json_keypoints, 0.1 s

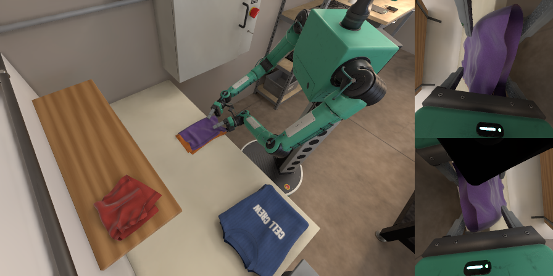R 551 -111 772, 58 75 -33, 29 19 94, 80. L 520 -27 768, 92 22 -33, -29 -19 -94, 94. Base. Camera 702 748 1776, -9 -58 -81, -99 9 5
{"right": {"points": [481.8, -200.8, 811.7, 536.8, -120.8, 725.2, 565.7, -101.8, 819.2]}, "left": {"points": [409.9, -53.0, 806.9, 504.0, -37.6, 714.3, 536.7, -15.8, 821.4]}, "base": [0.0, 0.0, 0.000]}

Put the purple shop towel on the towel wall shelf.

{"right": {"points": [479.1, -203.2, 811.8, 535.3, -122.1, 728.5, 562.3, -104.7, 818.1]}, "left": {"points": [402.8, -56.1, 808.4, 498.7, -39.9, 719.8, 528.5, -19.5, 821.6]}, "base": [0.0, -0.1, 0.000]}
